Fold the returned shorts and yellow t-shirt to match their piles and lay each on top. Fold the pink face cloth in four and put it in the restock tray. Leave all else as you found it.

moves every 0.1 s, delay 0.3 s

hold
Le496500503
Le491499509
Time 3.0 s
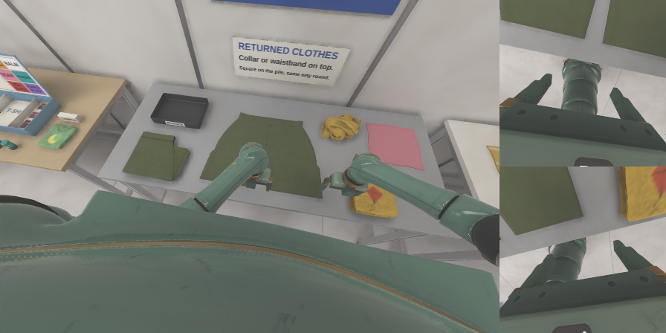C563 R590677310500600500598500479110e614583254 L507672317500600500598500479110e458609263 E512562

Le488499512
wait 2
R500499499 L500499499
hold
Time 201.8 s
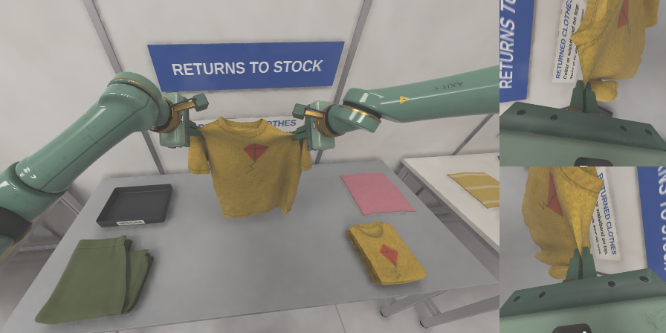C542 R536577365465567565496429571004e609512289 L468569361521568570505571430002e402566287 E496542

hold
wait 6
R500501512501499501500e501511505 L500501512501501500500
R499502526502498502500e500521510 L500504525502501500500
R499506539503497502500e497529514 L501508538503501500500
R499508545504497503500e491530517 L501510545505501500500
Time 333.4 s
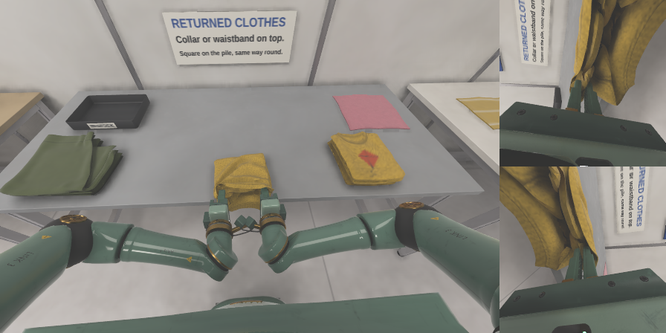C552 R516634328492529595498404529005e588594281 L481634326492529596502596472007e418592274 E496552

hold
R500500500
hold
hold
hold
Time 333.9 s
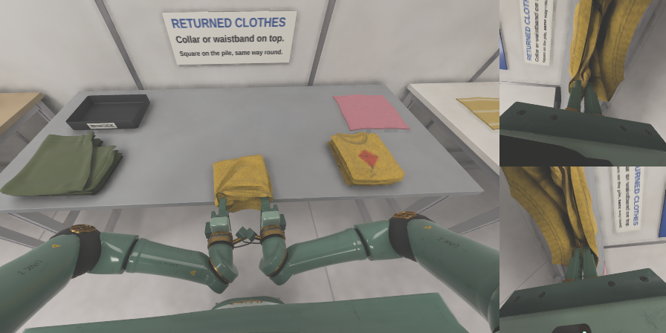C552 R516639325492524597498403524005e586597278 L481639322493524597502597476007e420596272 E496552

L499500500
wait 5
R500500497
R500500494501501500500 L500499499
R500500493 L500499498
R500499493 L500499498501500501500
R500499493 L500500498
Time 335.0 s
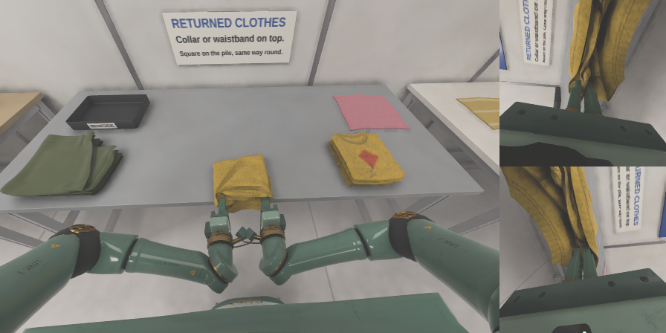C552 R516639325492524597498403524005e586597277 L481639322493524597502597476007e420596272 E496552

R500500494 L500500498
R500500496
hold
hold
hold
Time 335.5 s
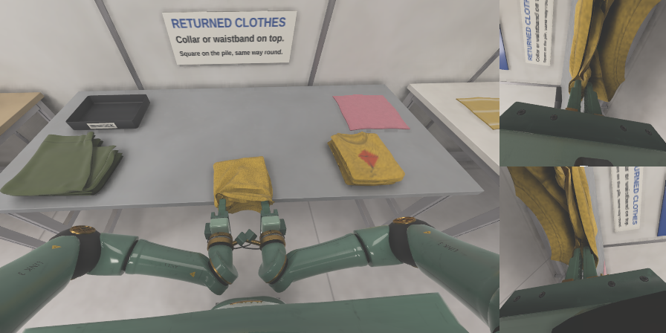C552 R516639321493524597499403524005e586599275 L481639322493524597501597476007e420596271 E496552

R500499499500500499517 L500499499500500500516
hold
L500500500
R500500500
L500499500
R500497498 L500497498499500500500
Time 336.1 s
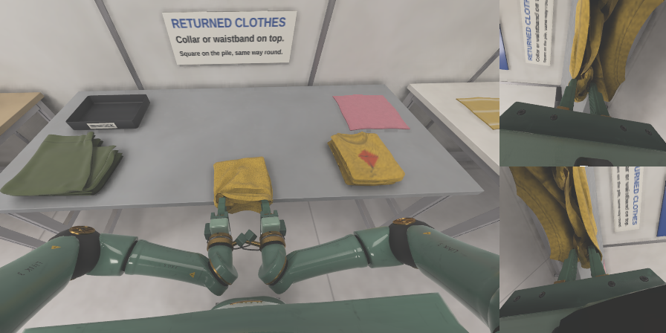C552 R516639321493524597498403524022e586599275 L481639322493524597501597476023e420596271 E496552

R499494496 L500495495
R500495493 L501495492
R500497491 L501496490
R500498489 L501497488e500503496
R500498488 L501498486e500504495
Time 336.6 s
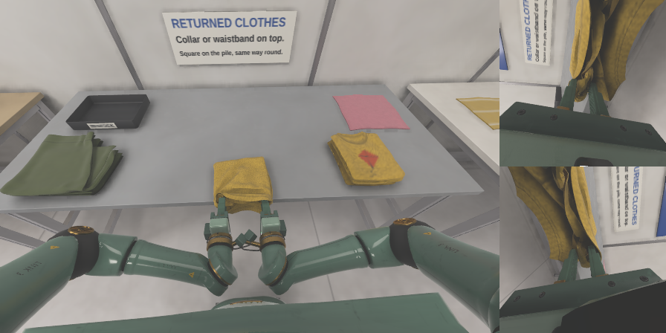C552 R516638320493524597498403524022e587599274 L481638320493525597501597475023e419596270 E496552

R501499487 L501499484e500505492
R501500486 L500499483e499506490
R501499486 L500499484500499499500e499506491
R500500488 L500500486
R500500494 L501499492
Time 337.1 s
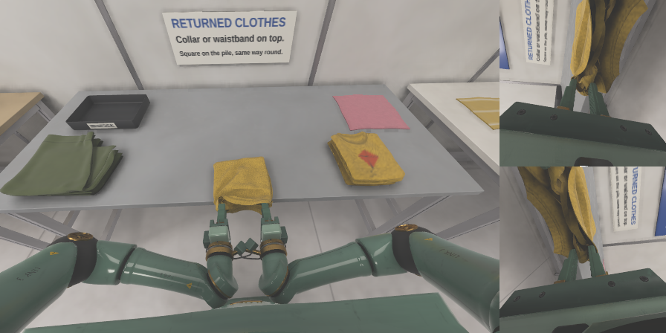C552 R516637315493524597498403524022e587600272 L482637314493525597501597475023e419598268 E496552

R500499498
hold
L500500500
hold
hold
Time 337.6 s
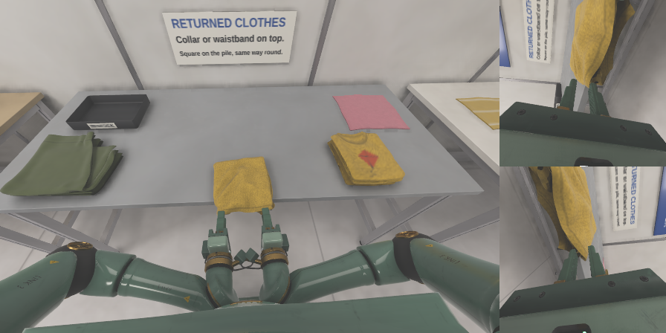C552 R516637310493524597498403524022e588602269 L482637309492525597502597475023e418600265 E496552

hold
R499504494500500500540 L500503495500501500540
R498508490500500500540e496504496 L500507491501502500540
R497511491501501501540e493505496 L499513492502502501540
R497513498502501501540 L499517498502501501540
R496514503502500500531 L499517506502501500540
R496512506502500500500 L499514510502501500500
R497507510 L499509514
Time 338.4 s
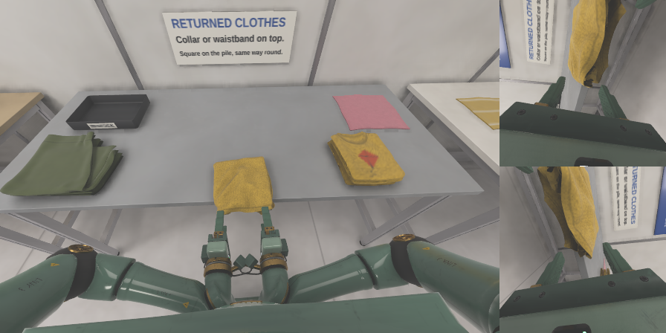C552 R516640308494523597498403523073e586603268 L482640306494524597501597476063e419601263 E496552

R497504514 L498506516
R498502515 L498503518
R499500514 L498501516e503494511
R500499508 L499500509
R500500503 L500500503
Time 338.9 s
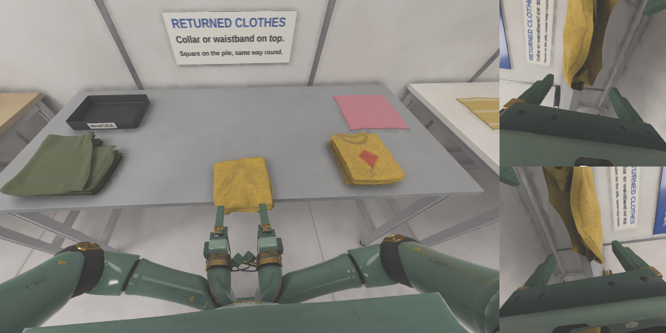C552 R514645312494520598499402520104e582604269 L481646312495520598501598480103e421601265 E496552

hold
hold
R500499502 L500500504
R500499506 L500500509
R500499509 L500499514
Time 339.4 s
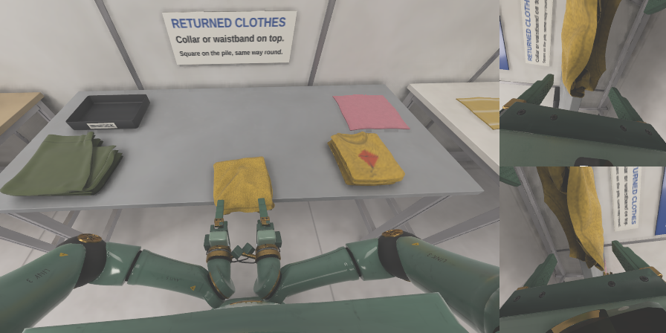C552 R513645316494521598499402521104e582603271 L481647317495521598501598479103e422599268 E496552

R500499510 L500499516
R500499510 L500499515
R500499510 L500499513
R500498508e498495507 L500498509500499500500
R500498507 L500498507
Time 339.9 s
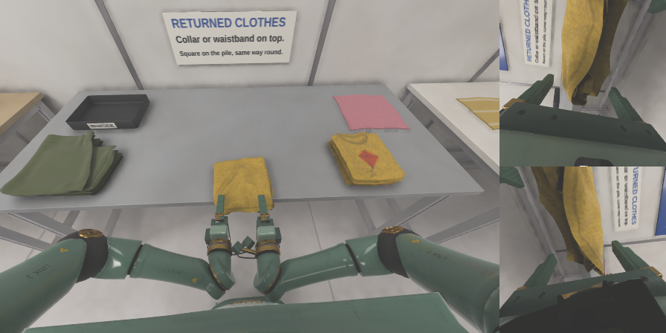C552 R513645319494521598499402521104e581602272 L481647322495521598501598479103e422597270 E496552

R500497505 L500496503
R500495504 L499494500
R500492502 L499490498
R500491501 L500488496e495496503
R500492500 L501488493
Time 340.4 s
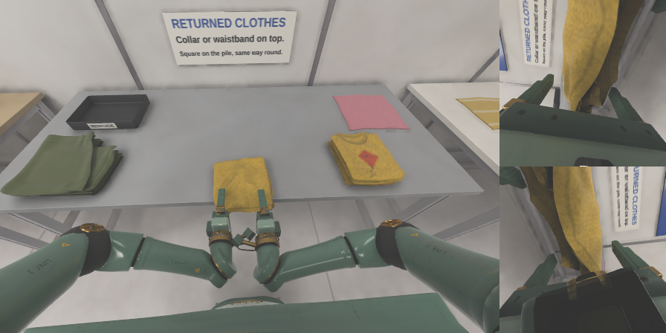C552 R513645323494521598499402521104e581600275 L481646326494521598501598479103e423596272 E496552

R500493499 L500491492
R500494498 L500493492
R500495498 L500496493
L500498496
hold
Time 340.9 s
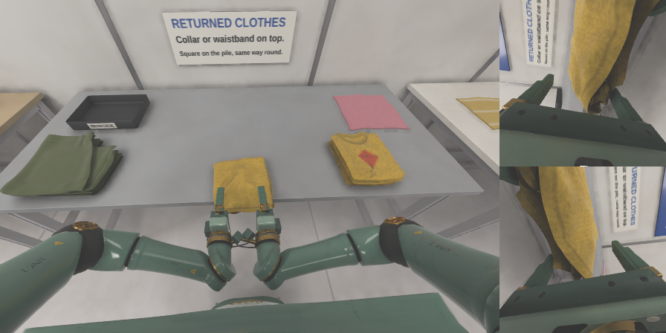C552 R513641324494521598499402521104e582599276 L480641324494521598501598479103e420595273 E496552

hold
hold
R500500498500500500460 L500499497500500500460
R500500497500500500460 L501499495500500500460
R500500496500500500464 L501499495500500500464
R500500496 L501500495
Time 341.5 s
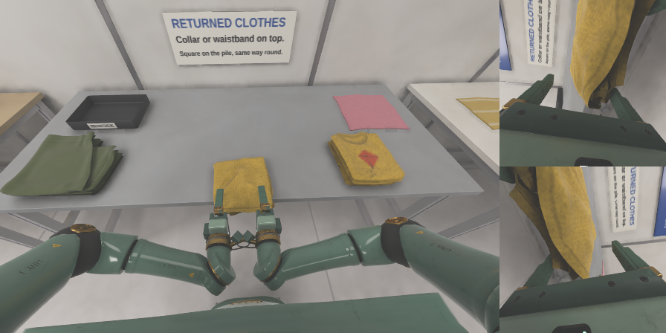C552 R513640323494521598499402521104e583599276 L480640322494521598501598479103e420595272 E496552

R500500497 L500500495
R500499497 L500499495
L500499497
R500500499
hold
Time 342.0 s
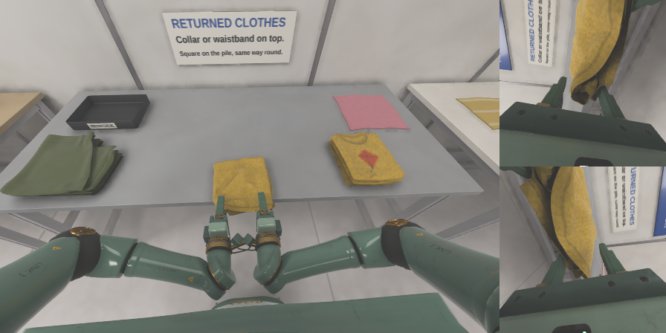C552 R513640322494521598499402521060e583600275 L481640320494521598501598479059e420596270 E496552

hold
R500500500500501499460 L500500499500501500460
R500500500500501499460 L500501499500501500460
R500501500500500500460 L500501500500500500460
R500502500500500500490 L500502500500500500490
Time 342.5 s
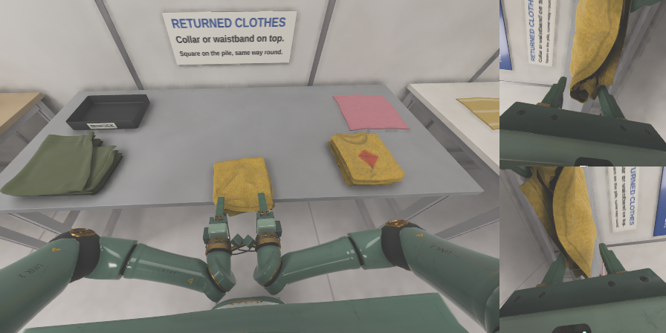C552 R513640321494521598499402521060e583600275 L481640319494521598501598479059e419597270 E496552

R500503501500500500494 L500503500500500500495
R500503501500500500494 L500503499500500500494
R500502501 L500502499
R500501500
L500500500501500500495
